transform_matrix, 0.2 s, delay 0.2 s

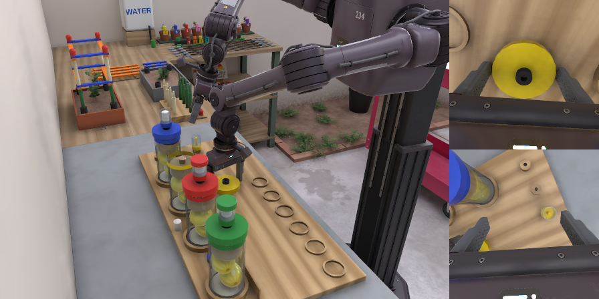R 544 -206 200, 33 -9 -94, -25 -97 0, 104. L 489 -21 33, 0 0 -100, 93 36 0, 95. Base. Camera 766 952 727, -24 -84 -49, -96 27 -1
right matrix: 0.908 -0.253 0.334 0.544 -0.238 -0.967 -0.087 -0.206 0.346 0.000 -0.938 0.200; gripper: 0.104
left matrix: -0.358 0.934 -0.004 0.489 0.934 0.358 0.002 -0.021 0.003 -0.003 -1.000 0.033; gripper: 0.095
base: 0.000 0.000 0.000

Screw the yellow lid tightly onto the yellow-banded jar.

right matrix: 0.908 -0.254 0.334 0.544 -0.238 -0.967 -0.087 -0.206 0.346 0.000 -0.938 0.200
left matrix: -0.382 0.924 -0.002 0.489 0.924 0.382 -0.002 -0.021 -0.001 -0.002 -1.000 0.039; gripper: 0.074
